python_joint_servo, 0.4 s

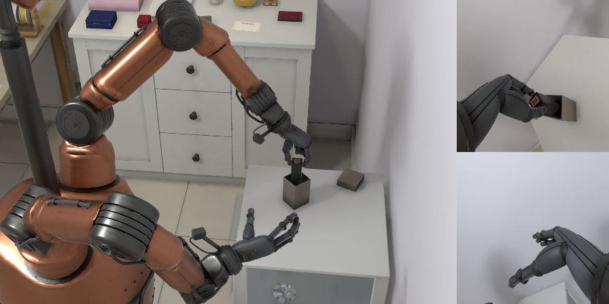R joints 22 45 10 127 -54 -83 72, 497 -72 305, 28 95 17, 92 -31 22, 81, tips 13 -10 103, 18 89 104, 3 90 105, -11 90 102. L joints -5 39 -32 106 100 14 -119, 538 299 141, 0 1 -100, -100 6 0, 13, tips 13 -21 105, 12 -56 105, 5 -38 53, -9 -36 47. Torso joints 235. Camera 556 -1124 1336, -11 77 -63, 99 12 -2
right.servo_j([0.383, 0.784, 0.169, 2.222, -0.950, -1.445, 1.257])
right.gripper.move(0.081)
right.move_thumb(0.013, -0.010, 0.103)
right.move_index(0.018, 0.089, 0.104)
right.move_middle(0.003, 0.090, 0.105)
right.move_ring(-0.011, 0.090, 0.102)
left.servo_j([-0.085, 0.675, -0.552, 1.857, 1.746, 0.239, -2.077])
left.gripper.move(0.013)
left.move_thumb(0.013, -0.021, 0.105)
left.move_index(0.012, -0.056, 0.105)
left.move_middle(0.005, -0.038, 0.053)
left.move_ring(-0.009, -0.036, 0.047)
torso.move(0.235)

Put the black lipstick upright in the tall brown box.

right.servo_j([0.383, 0.782, 0.169, 2.224, -0.950, -1.445, 1.257])
left.servo_j([-0.098, 0.833, -0.631, 1.836, 2.047, 0.364, -2.319])
left.gripper.move(0.000)
left.move_thumb(0.013, -0.034, 0.102)
left.move_index(0.014, -0.043, 0.102)
